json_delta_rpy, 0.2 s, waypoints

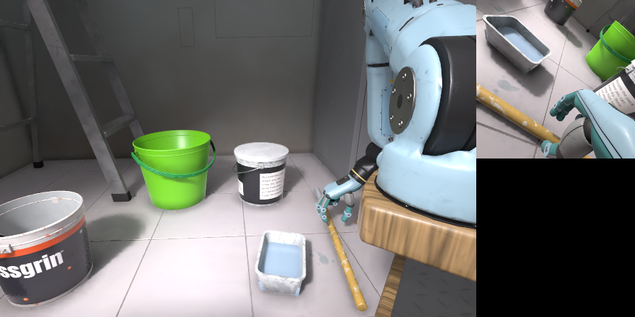R 565 -453 61, 1 1 -100, 85 53 2, 42, tips 15 19 124, 24 76 125, 6 75 125, -10 40 66, -21 39 60. Camera 354 292 517, 59 -74 -34, -79 -62 -2

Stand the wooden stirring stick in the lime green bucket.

{"arm": {"position": {"x": 1.2, "y": -0.3, "z": -24.4}, "rotation": {"roll": -0.2, "pitch": -0.1, "yaw": -0.1}, "grip": 0.46, "thumb": {"thumb_x": 0.0, "thumb_y": -1.9, "thumb_z": -0.3}, "index": {"index_x": 0.0, "index_y": 0.9, "index_z": -0.3}, "middle": {"middle_x": 0.8, "middle_y": 0.8, "middle_z": -0.3}, "ring": {"ring_x": -0.1, "ring_y": 0.2, "ring_z": 0.3}, "little": {"little_x": 0.1, "little_y": 0.5, "little_z": 0.4}}}
